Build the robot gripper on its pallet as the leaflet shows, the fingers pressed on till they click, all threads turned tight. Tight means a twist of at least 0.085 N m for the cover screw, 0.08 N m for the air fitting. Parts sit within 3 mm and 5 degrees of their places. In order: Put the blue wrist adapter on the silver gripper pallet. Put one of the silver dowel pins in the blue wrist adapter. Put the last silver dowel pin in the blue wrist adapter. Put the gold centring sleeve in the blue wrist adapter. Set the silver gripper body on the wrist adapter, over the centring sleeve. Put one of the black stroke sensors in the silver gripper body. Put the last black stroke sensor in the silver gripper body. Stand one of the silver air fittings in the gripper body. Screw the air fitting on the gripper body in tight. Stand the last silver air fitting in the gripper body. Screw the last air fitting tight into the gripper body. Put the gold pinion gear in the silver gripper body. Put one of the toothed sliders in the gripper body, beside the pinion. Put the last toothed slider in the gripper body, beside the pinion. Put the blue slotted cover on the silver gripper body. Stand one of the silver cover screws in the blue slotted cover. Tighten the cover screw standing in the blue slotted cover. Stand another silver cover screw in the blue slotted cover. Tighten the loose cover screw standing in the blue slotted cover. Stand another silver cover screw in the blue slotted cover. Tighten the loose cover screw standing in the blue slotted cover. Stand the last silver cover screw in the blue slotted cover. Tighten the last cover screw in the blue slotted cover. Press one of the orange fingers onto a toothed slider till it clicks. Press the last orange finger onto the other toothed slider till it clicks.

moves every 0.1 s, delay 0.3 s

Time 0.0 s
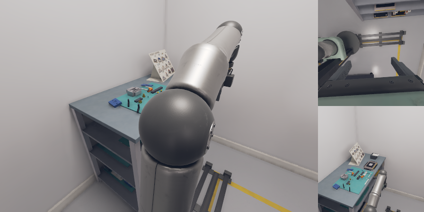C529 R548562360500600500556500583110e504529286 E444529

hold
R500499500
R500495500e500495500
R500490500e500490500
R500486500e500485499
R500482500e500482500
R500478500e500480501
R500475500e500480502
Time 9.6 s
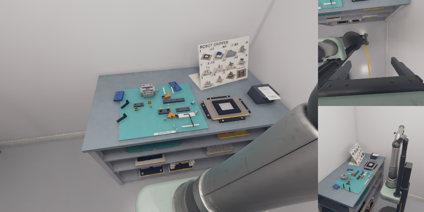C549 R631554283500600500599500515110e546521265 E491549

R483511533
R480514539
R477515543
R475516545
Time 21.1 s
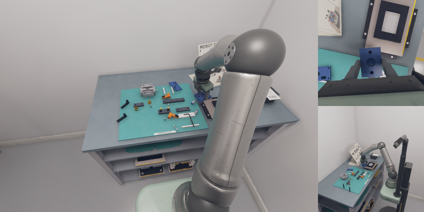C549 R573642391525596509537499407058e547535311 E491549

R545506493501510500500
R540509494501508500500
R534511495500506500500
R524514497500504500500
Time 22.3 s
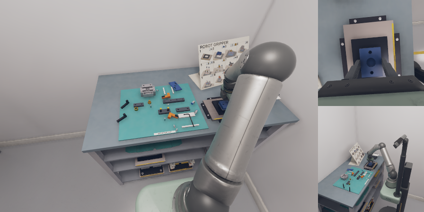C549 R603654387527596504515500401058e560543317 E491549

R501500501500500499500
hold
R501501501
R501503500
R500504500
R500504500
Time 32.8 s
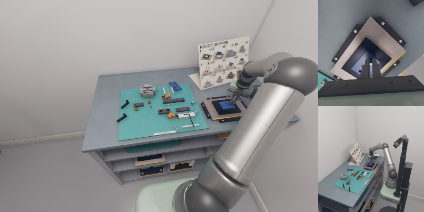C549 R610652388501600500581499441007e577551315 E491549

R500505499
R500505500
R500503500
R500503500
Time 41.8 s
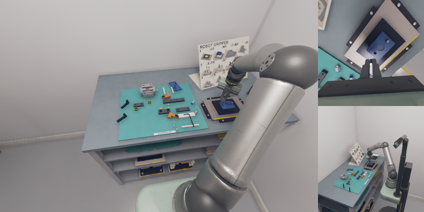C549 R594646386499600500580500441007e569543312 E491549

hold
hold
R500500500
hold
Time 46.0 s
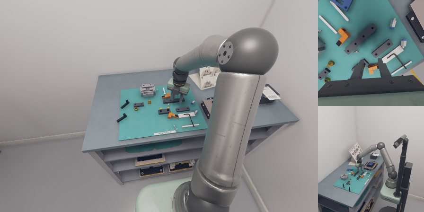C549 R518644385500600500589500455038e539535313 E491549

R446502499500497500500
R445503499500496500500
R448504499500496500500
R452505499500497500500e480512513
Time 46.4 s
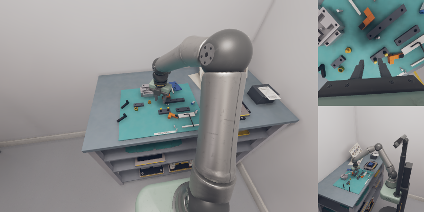C549 R494645384500600500591500460038e528538317 E491549

R457507500501498501500
R464510500501498501500
R474514499
R486518499
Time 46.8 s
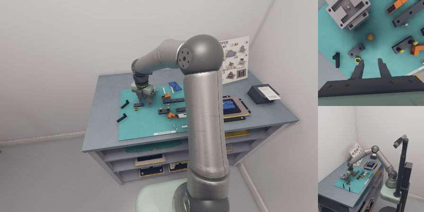C549 R471647384500600500593500464038e519543323 E491549

R496514500
R499507500
hold
hold
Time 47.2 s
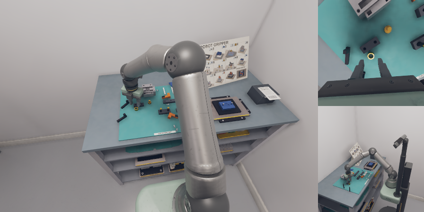C549 R462654383500600501594500466038e514547326 E491549

R501506501500499500500
R502513500
R501515500
R501513500499500500500
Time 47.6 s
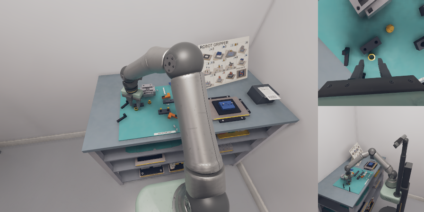C549 R462654383500600501594501466038e514548327 E491549

R501510500
R500508500
hold
R500502500
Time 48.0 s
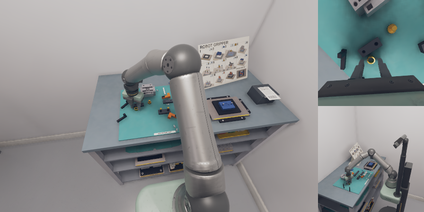C549 R463661384500600500594500466038e513550329 E491549

R501500500500500500462
R500500500
hold
hold
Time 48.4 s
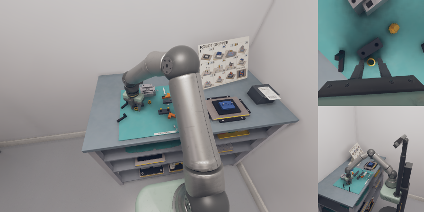C549 R462662383500600500594500466038e513551329 E491549

R500499500
R500494500
R500489500
R500486500
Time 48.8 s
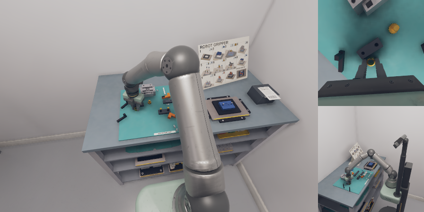C549 R462662383500600500594500466023e513551329 E491549

R500485500
R500490500
hold
hold
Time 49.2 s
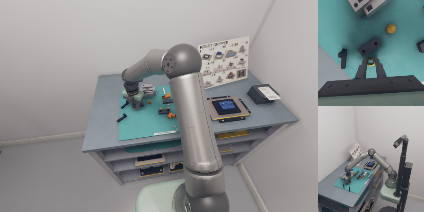C549 R462656383500600500594500466023e514548327 E491549

hold
R505487500
R512475500
R525472500500502500500e519485486
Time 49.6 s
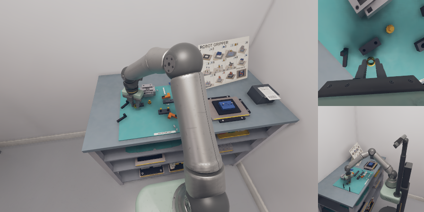C549 R462656383500600500594500466023e514548327 E491549

R537477501500503500500e524484485
R547482502500503500500e525484485
R551486501500503500500e524486485
R553491501499503499500e523488486
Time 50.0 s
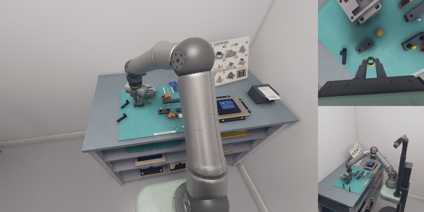C549 R473645384500600500593500464023e521541321 E491549

R554493502499503499500e522490487
R554495502500503500500e521492488
R554496501500503500500e521494488
R554497501500504500500
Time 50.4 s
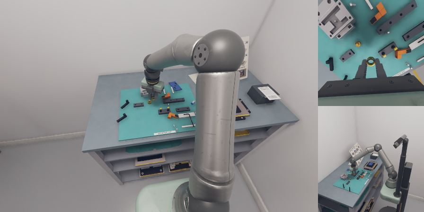C549 R496640384500600500592500460023e532536315 E491549

R554498502500504499500
R554498502500503499500
R554499501500503500500
R555500501500503500500
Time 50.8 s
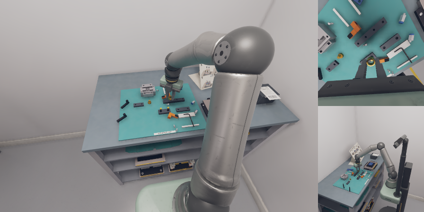C549 R520638385500600500589500455023e540533310 E491549

R554501502500503500500
R553501502500504500500
R555501501500504499500e522505500
R554502501500503499500
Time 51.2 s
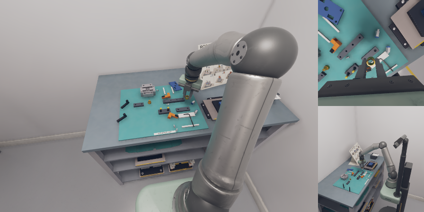C549 R547638386499600500587501450023e548533308 E491549

R554503502500503500500
R553504502500503500500
R554504501500503500500
R552506501500503500500
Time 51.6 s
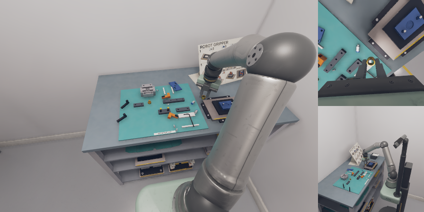C549 R568639386500600500585500447023e557536308 E491549

R547508501500503500500
R542510501500503499500
R535512501500502499500
R525516501
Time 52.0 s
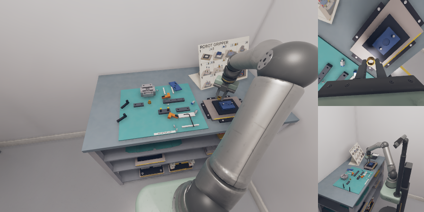C549 R591642387499600500582500443023e567541310 E491549

R515519501
R507516501
R502513500500501500500
hold
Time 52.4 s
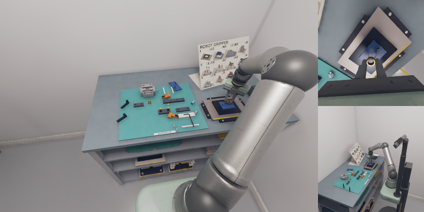C549 R603650387500600500581500441023e573547313 E491549

R499502500
hold
hold
R500502500
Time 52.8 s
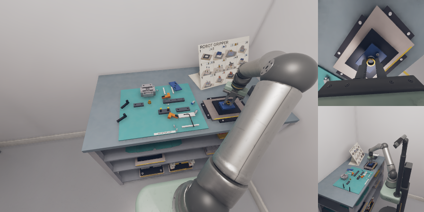C549 R603652387500600500580500441023e573548315 E491549

R500504500
R499505500
R499504499
R500504499
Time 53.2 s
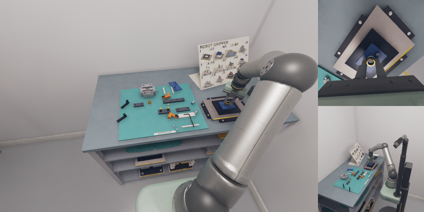C549 R603653387500600500580500441023e574549315 E491549

R501505500
hold
hold
R500502500501500500510
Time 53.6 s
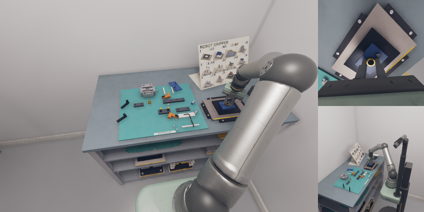C549 R603655387500600500580500441023e574549315 E491549

R500502500501500500507
hold
hold
R499499501
R499491501e502498496
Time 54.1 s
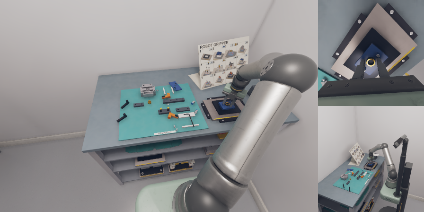C549 R603655387500600500581500441030e574549315 E491549

R498481501500499500500
R490476502500498500500
R477476506500496500500
R464480510500494500500
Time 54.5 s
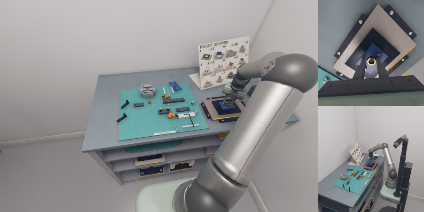C549 R602650387500600500581500441030e574548314 E491549

R455486513500492500540
R450492514500490500540
R449494514500490500540
R449495514500491500540
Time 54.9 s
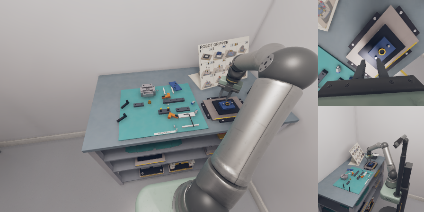C549 R585642392500600501587500450050e567543313 E491549

R449497514500491500536
R449498514500490501500
R449499514500490501500e487504511
R449499514500491500500e486505512
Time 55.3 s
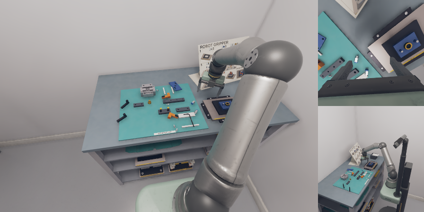C549 R565640397500600501592500462110e558542316 E491549

R449499515500491500500e483506514
R448500515500491500500e482507515
R449501514500490500500
R449501514500490500500
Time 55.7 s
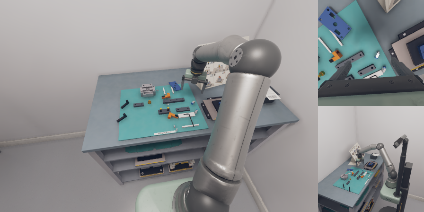C549 R542640404500600500597500476110e551544321 E491549

R449501514501491500500
R449501515501491500500
R449502514500490500500
R449503514500490500500
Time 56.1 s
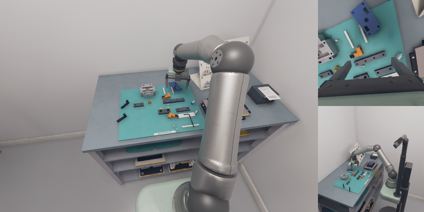C549 R520640410500600501600500490110e542548328 E491549

R450503514501491500500
R453504513501492500500
R457506512500492500500
R464509510500494500500e481523514
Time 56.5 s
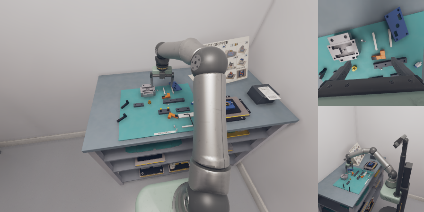C549 R495641417500600501600500506110e531556336 E491549

R471511508500496500500
R482514505
R491516503501499501500
R498511501
